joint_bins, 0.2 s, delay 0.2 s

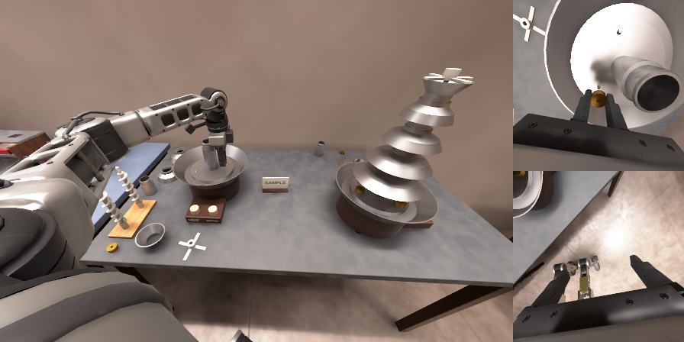R joints 128 66 -111 109 -71 98 -138, 388 -309 307, 0 0 -100, 0 -100 0, 110. L joints 76 62 -71 79 -97 95 140, 486 415 172, 0 -1 -100, 83 56 -1, 25. Torso joints 354. Base. Head 31 38. Camera 114 45 520, 67 41 -61, 52 -85 0

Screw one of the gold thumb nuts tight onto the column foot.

128 128 128 128 128 128 128 255 124 128 127 129 127 124 128 1 128 128 128 128 128 128
